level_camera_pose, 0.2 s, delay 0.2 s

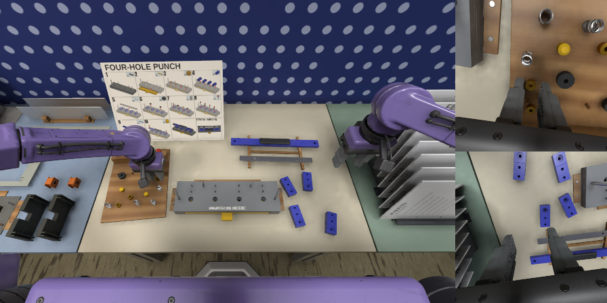R 323 500 291, 0 100 0, -100 0 -1, 46. L -250 680 336, 0 100 0, -100 0 0, 23. Base. Head 0 57. Camera 718, 0 84 54, 100 0 0
R581625323500600500400500499046 L437670334500600500400500500023 B500500500 E500500

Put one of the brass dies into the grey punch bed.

L437673334500600501400500500023
